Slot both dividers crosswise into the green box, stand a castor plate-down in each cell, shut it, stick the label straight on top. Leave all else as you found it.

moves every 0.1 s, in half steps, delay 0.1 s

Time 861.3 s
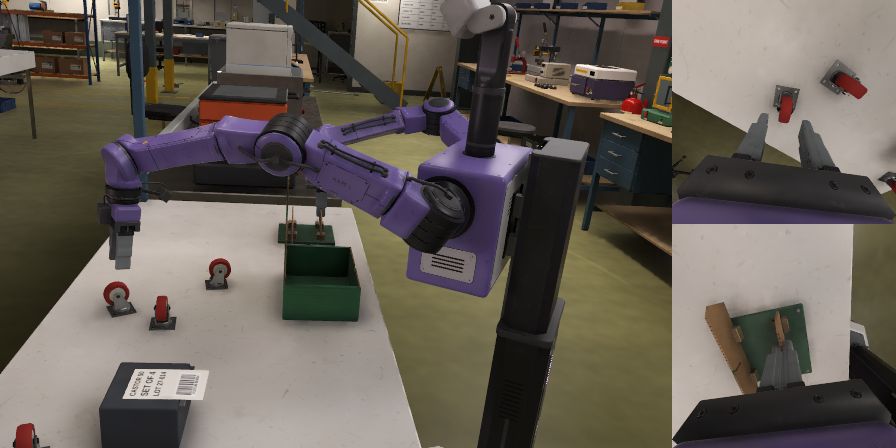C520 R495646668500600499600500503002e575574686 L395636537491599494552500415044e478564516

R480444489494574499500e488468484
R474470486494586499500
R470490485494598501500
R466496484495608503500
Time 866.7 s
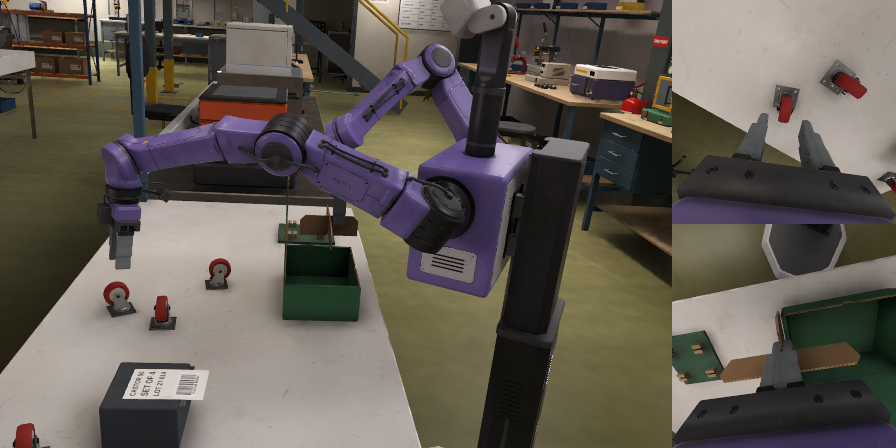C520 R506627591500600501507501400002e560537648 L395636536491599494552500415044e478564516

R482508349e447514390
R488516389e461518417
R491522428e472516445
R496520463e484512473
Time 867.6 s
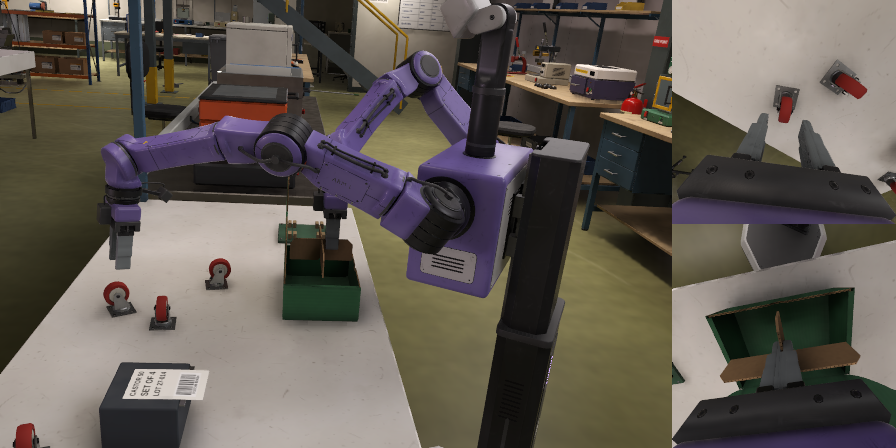C520 R503631565500600500507500400002e549540626 L395636536491599494552500415044e478564516

R499538504 L491554491500498500500
R499564504 L489578490
R498582502 L489580492
R498590500e468534483 L494558497
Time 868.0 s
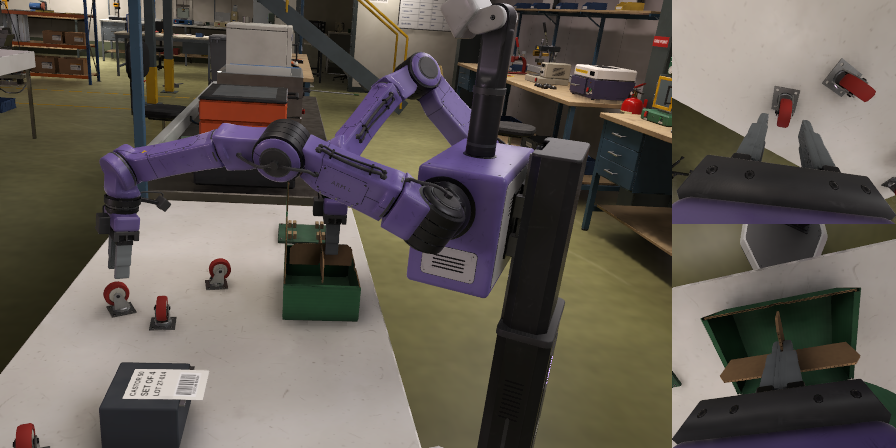C520 R503636566500600500507500400002e547541625 L394642535491599494553500415044e477567516

R500588500e468536483
R502572500e474530486
R502554500e482522487
R502530500
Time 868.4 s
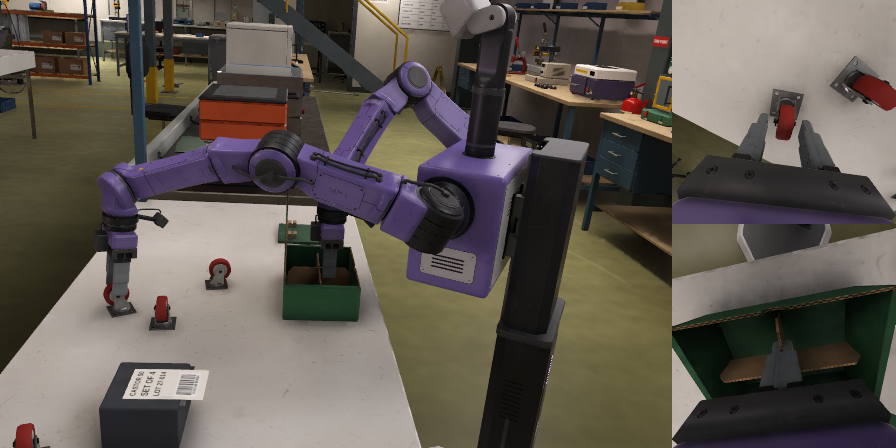C520 R502650566500600500507500400002e542547622 L393649535491599494553500415044e476571517

hold
R500504500 L500500500
hold
hold
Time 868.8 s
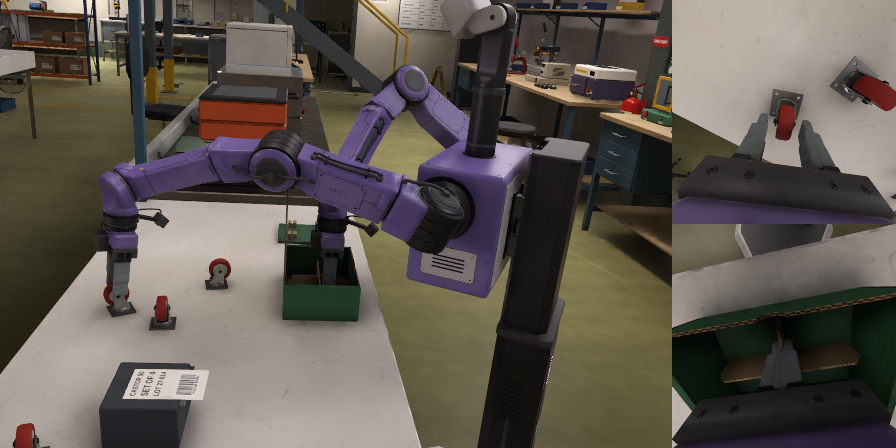C520 R503654566500600500507500400002e541548621 L393649535491599494553500415044e476571517

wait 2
Le499504482
Le497510469
Le494516461
Le494520461
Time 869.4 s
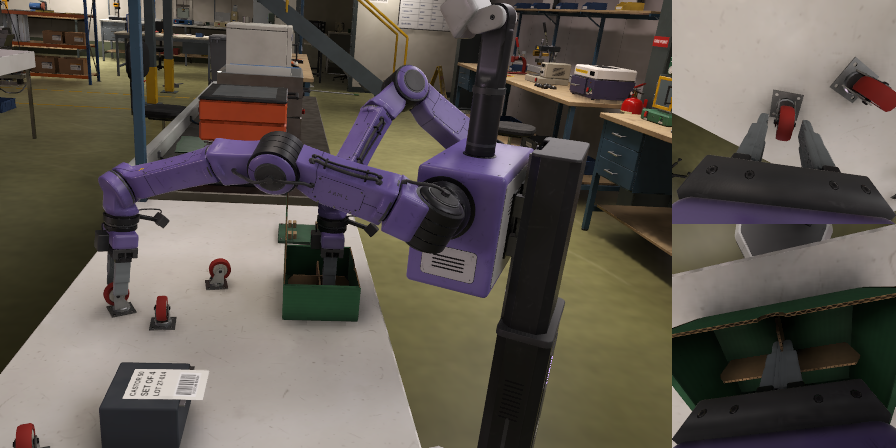C520 R503654566500600500507500400002e541548621 L393649535491599494553500415044e475572515

Le496520465
Le493526466
Le497526467
Le497530467
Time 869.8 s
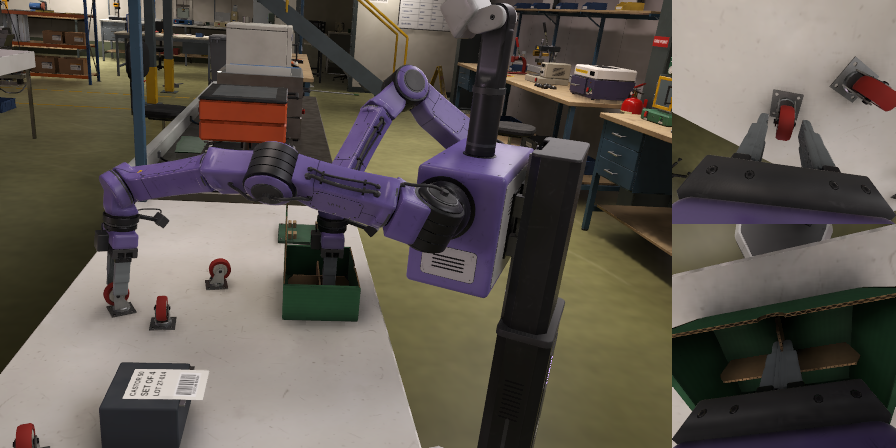C520 R503654566500600500507500400002e541548621 L393649535491599494553500415044e474575509

Le497532471
Le498532475
hold
hold
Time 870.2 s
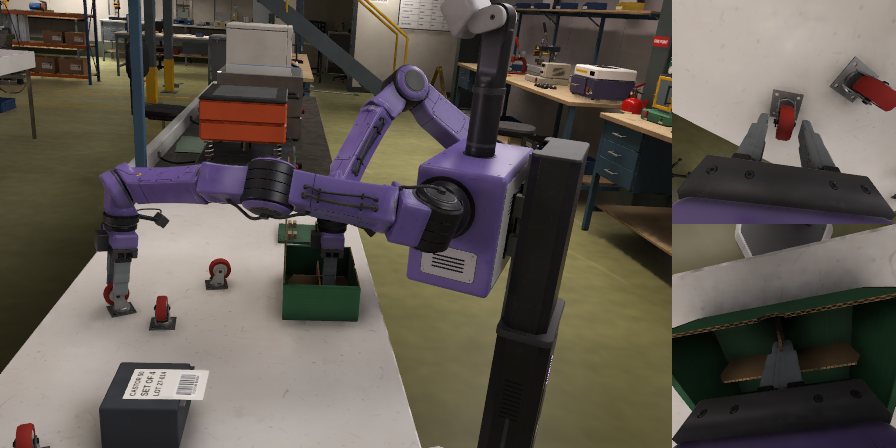C520 R503654566500600500507500400002e541548621 L393649535491599494553500415044e474580504

hold
hold
hold
R500502500500500500538 L500500500500500500460
L500500500500500500460
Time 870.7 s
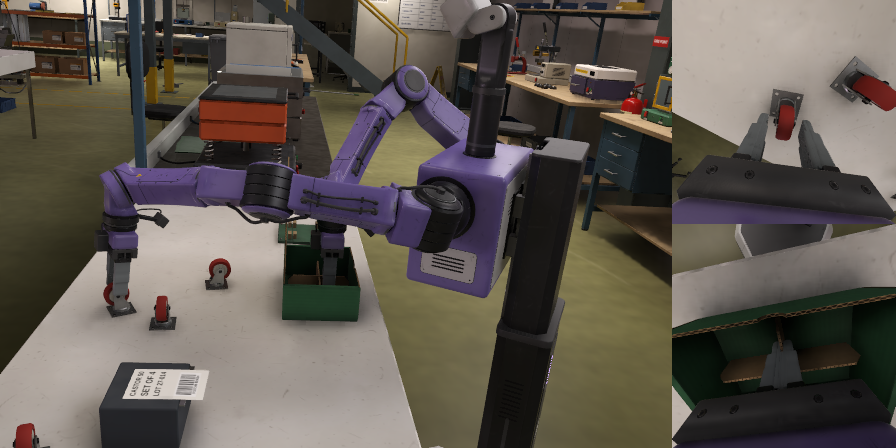C520 R503654566500600500507500400002e541548621 L393649535491599494553500415044e473582503

L500500500500500500469
hold
R500484502 L502488498500502502500
R499456506 L507464495499504504500
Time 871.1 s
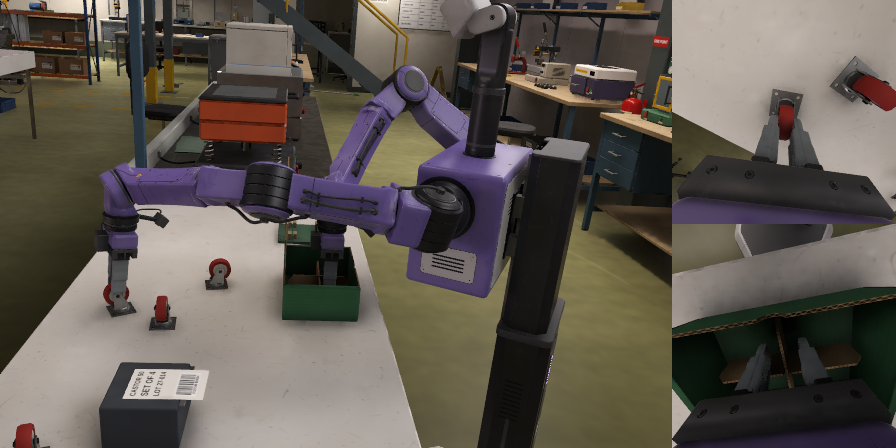C520 R503654566500600500507500400040e541548621 L393649535491599494553500415019e473582503

R492424525500492502500 L519434483498512510500
R483398552499482506500e539462571 L540406466497522516500e537436395
R472394589498468510500e546468605 L565390448496534526500e561438350
R462410620498456514500e548484629 L584388434497544532500e584460321
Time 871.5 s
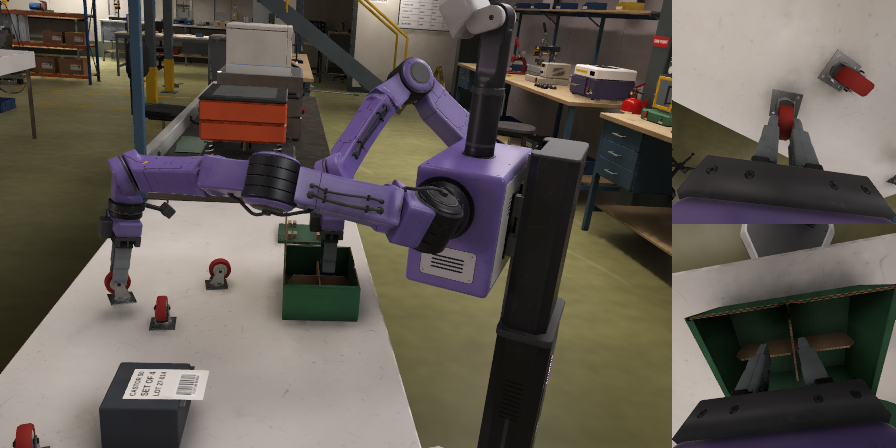C520 R501642571498600500513500401040e545544626 L396639531485599494546502411019e476575495

R454438645495448515500e546506643 L600392433501548535500e601496314
R448464658495444515500e545530649 L610398437505548531500
R443484663493442515500e543550647 L620404446508544526500
R441496665493440515500e545568637 L629406456512538516500
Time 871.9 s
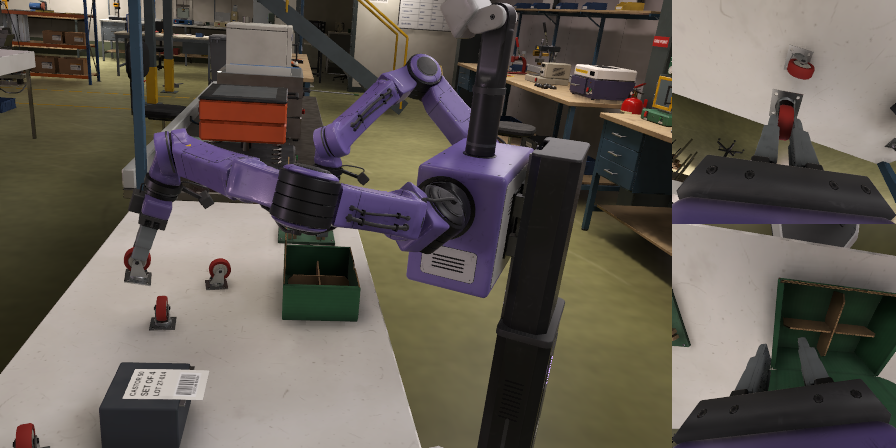C520 R493631593490599495540499409040e552543648 L412622520465594502521510403019e490572466

R437500664492440515500e543580624 L637408465513530506500
R431500661492440515500e538586605 L642410472517524497500
R424498658490440513500e525588583 L647412479518518489500
R417496651488440512500e507586558 L648414485519514483500
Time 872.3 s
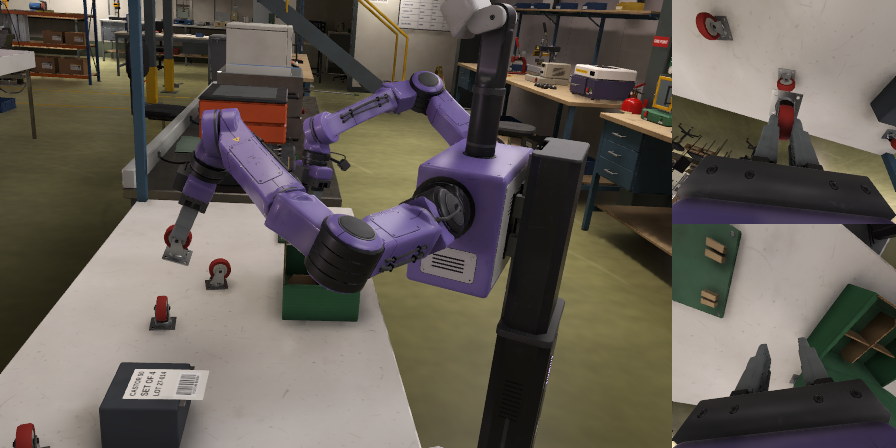C520 R483631619485598485569500427040e560555669 L434607515462591516504519402019e506586449

R410492645488440510500e485582532 L651418492518510479500
R405490637486440510500 L654420499518508475500
R410488619489446508500 L658428513517506472500
R422490593489456506500 L659440530513506472500
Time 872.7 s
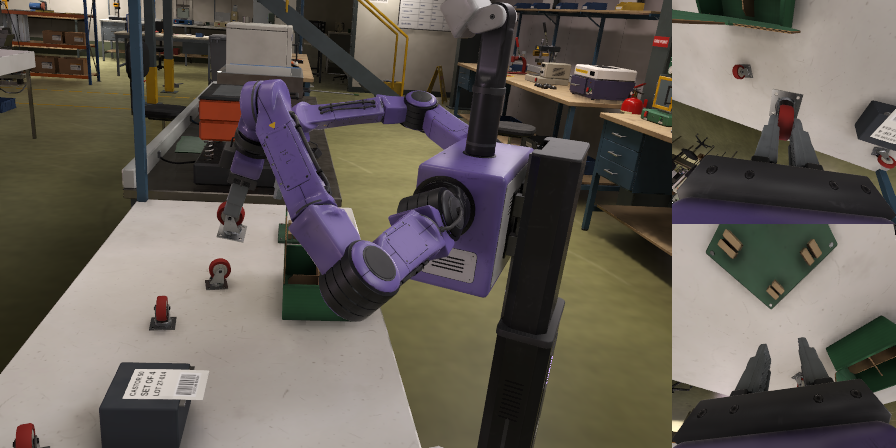C520 R469629643487596473589499455040e559569676 L459593513473592528501529404019e512594445

R443492562493470505500 L656460551508504473500
R467496531 L646486576502504476500
L628514600495502481500
R496500501500498502500 L606540618488500486500
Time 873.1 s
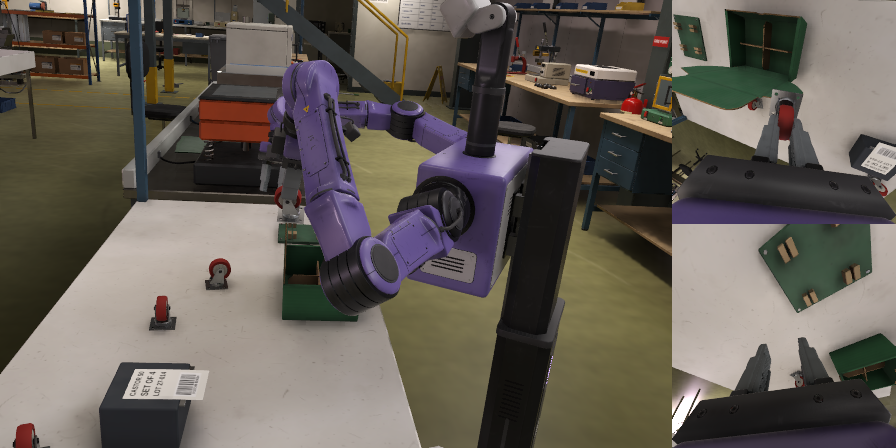C520 R460628653490594467596500470040e550575671 L483587522486594532503533406019e512592445

L581562628483498491500
L557578635481498495500e437386565
L541588636478498496500e428374592
L533592635478498498500e421376623
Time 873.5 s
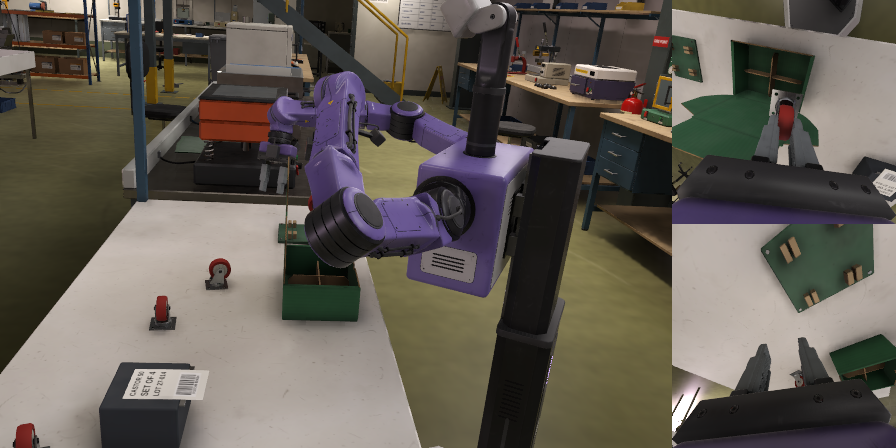C520 R460628653490594467596500471040e550576671 L497597542490597522505523403019e505577450

L529594634478498500500e423382652
L527594636478498500500e425400678
L526592630480500501500
L523586619482500501500
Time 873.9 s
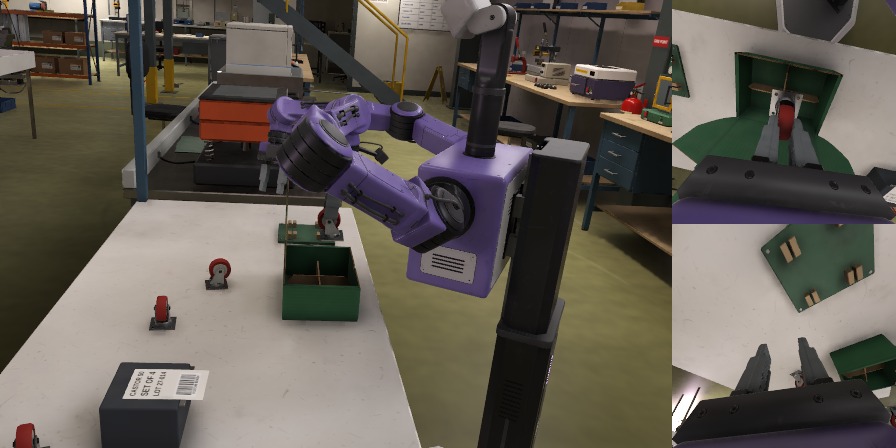C520 R460628653490594467596500471040e550576671 L501612564490599508507509401019e493557473

L520574592486500500500
L514562561e479494604
R500498498 L509544534496500499500e482508560
L504526515
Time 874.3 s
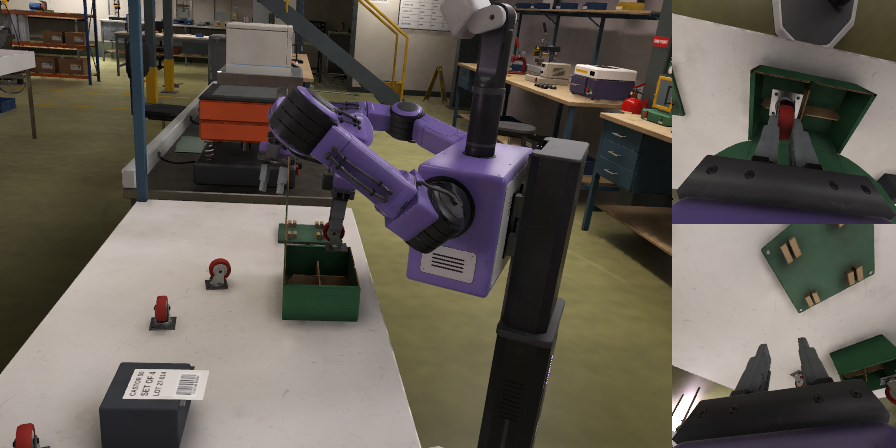C520 R460628654490594467596500471040e550576671 L504624578489599500507500400019e487550499

hold
hold
hold
hold
L500532500
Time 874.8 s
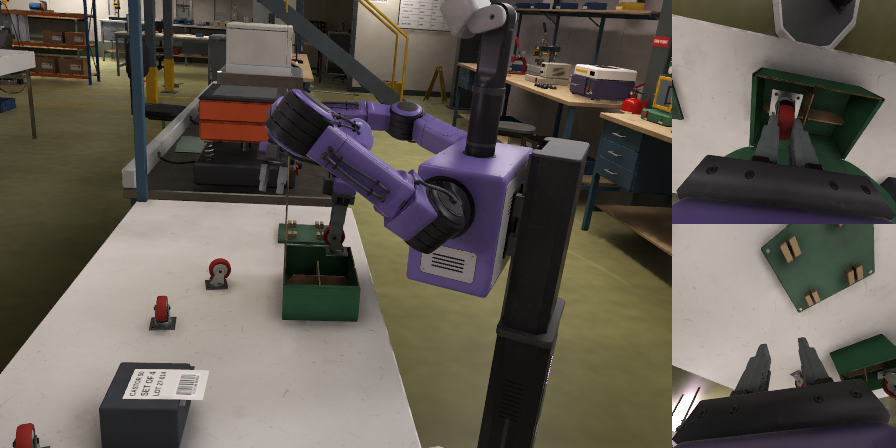C520 R460628653490594467596500471040e550576671 L504627579490599500507500400019e485551502

L496566499
L496598499e473540528
L498606500e471548532
L500594498e473546526
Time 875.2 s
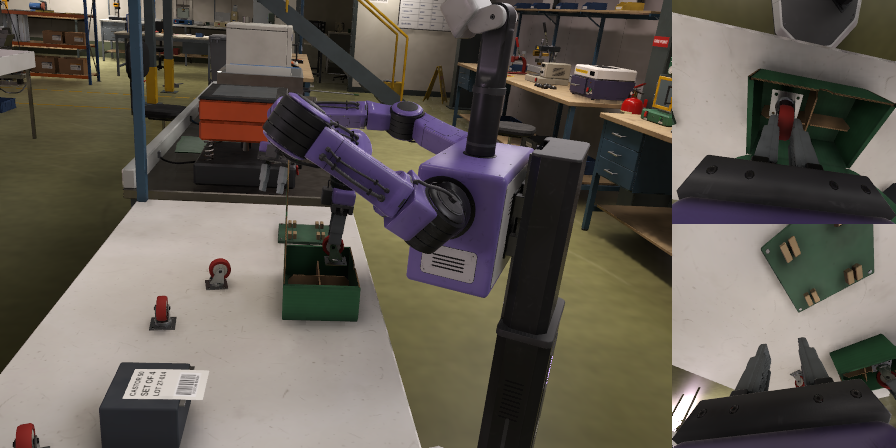C520 R460628653490594467596500471040e550576671 L504635579490599499507500400019e483554505

L502572498e482536521
L502542498
L502518500
hold
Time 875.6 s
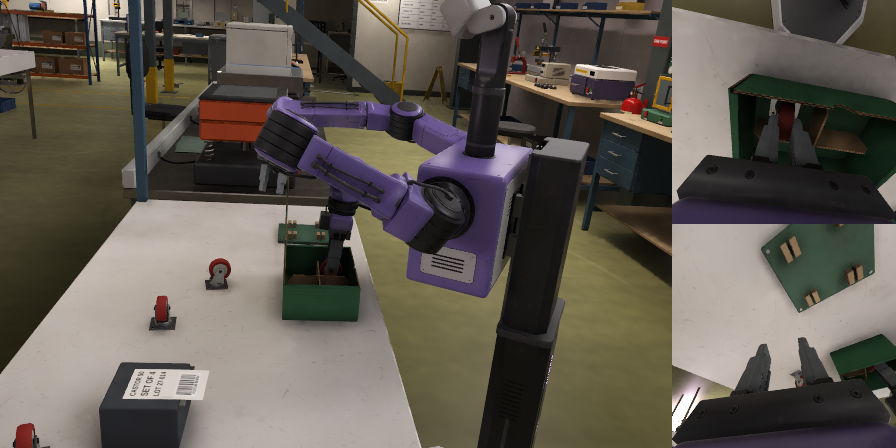C520 R460628653490594467596500471040e550576671 L504648579490599499507500400019e480560509

hold
hold
L500502500500500500540
L500502500500500500540
L500502500500500500540
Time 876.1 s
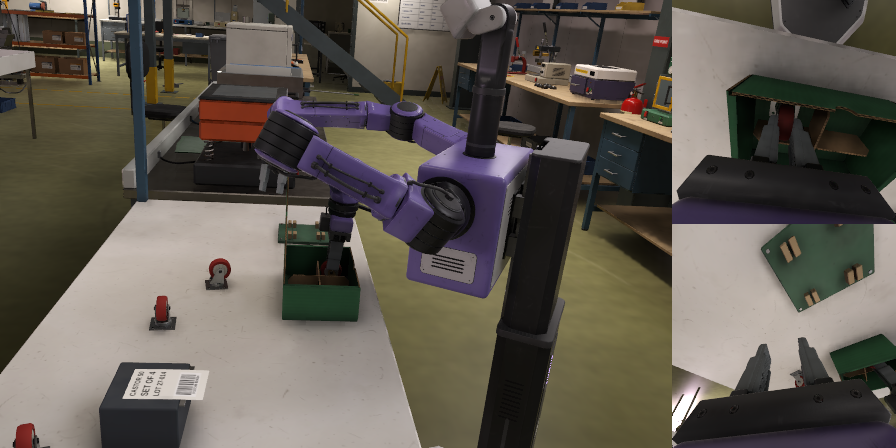C520 R460628653490594467596500471040e549576671 L504649579490599499507500400019e480560509

hold
hold
hold
L500484498
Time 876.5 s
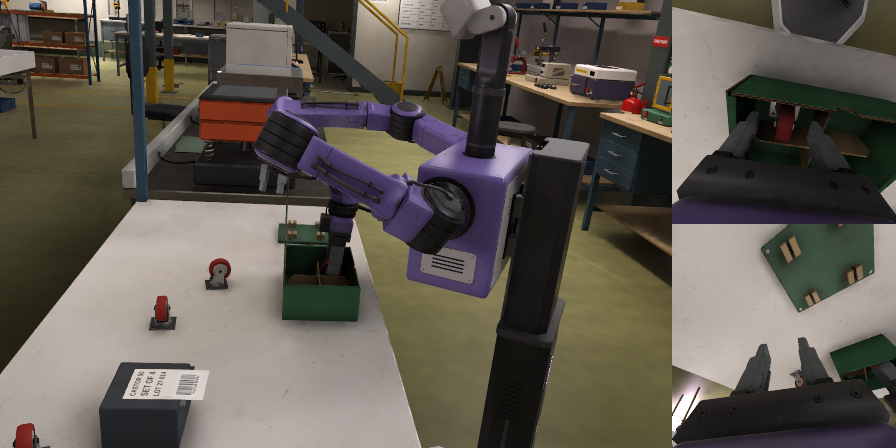C520 R460628653490594467596500471040e550576671 L504649579490599499507500400068e480561509

L499458494
L497422481504498499500e519472446
L492390462507498497500e527470405
L488372437511498494500e536484362
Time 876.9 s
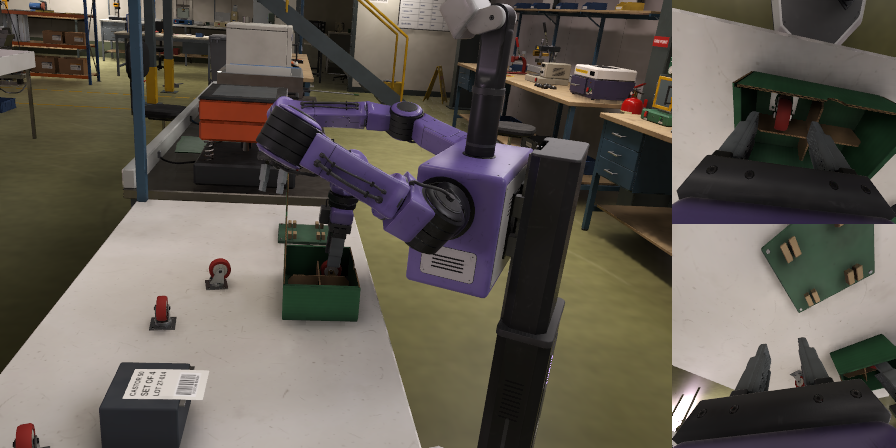C520 R460628653490594467596500471040e549576671 L504644579490599500507501400068e481558506

L481368414516500490500e550506330
L479376393518500489500e561538311
L477388379520500487500e574572307
L475400368522500487500
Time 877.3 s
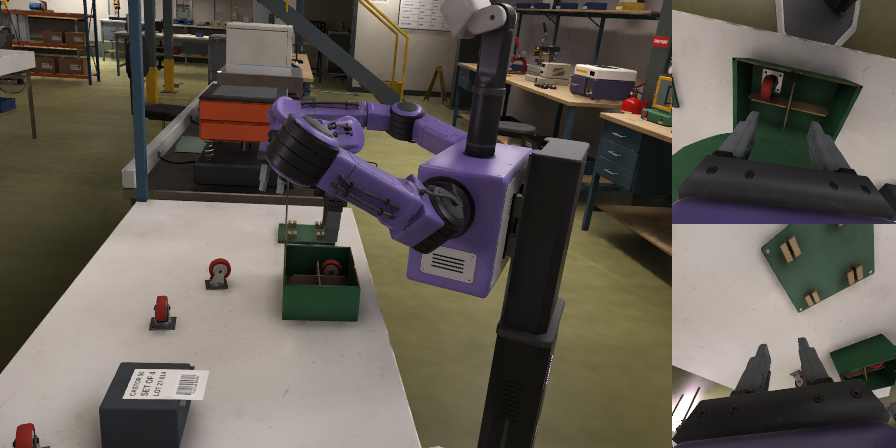C520 R460628653490594467596500471040e549576671 L500621564495599510508510401068e488558481

L472410362522500487500
L464424356522498487500
L455438351518496491500
L443456349513494494500
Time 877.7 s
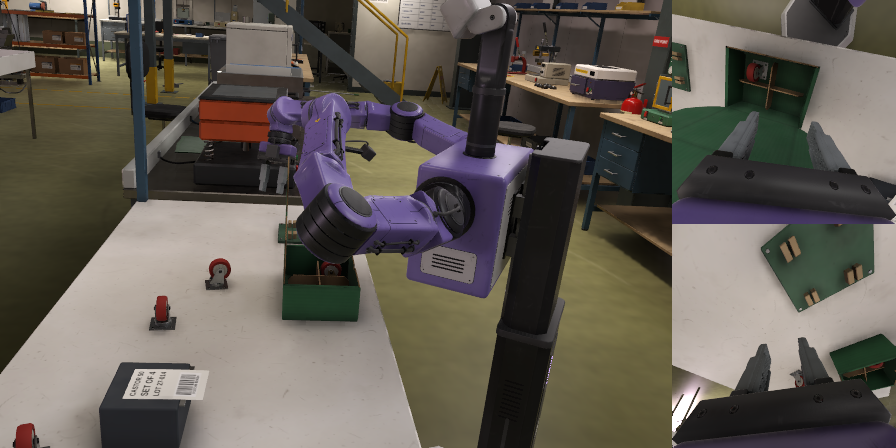C520 R460628653490594467596500471040e549576671 L495606542501597523510523403068e502576453

L431470349509492497500
L421486349504492501500
L413500350499490504500e558564481
L405514351495488507500e558540481
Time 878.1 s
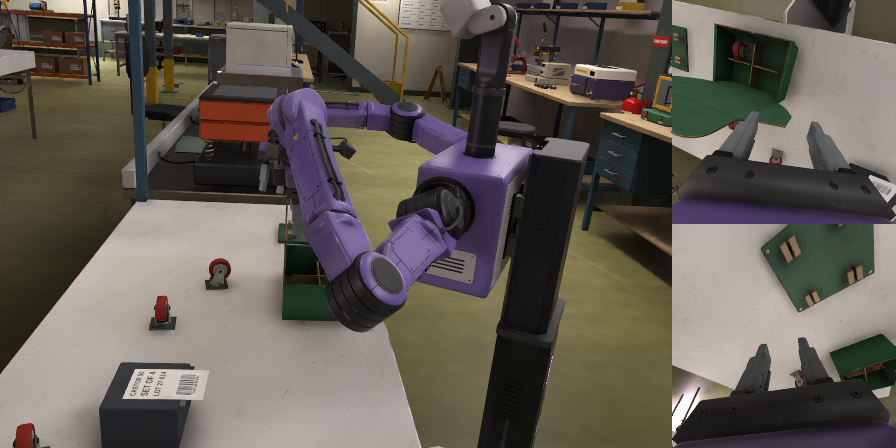C520 R460628653490594467596500471040e550576671 L484601518502595530514529405068e514598444

L400524354492486509500e558514481
L396534356488484510500e549502484
L393540359486484512500e534496489
L391546361484484514500
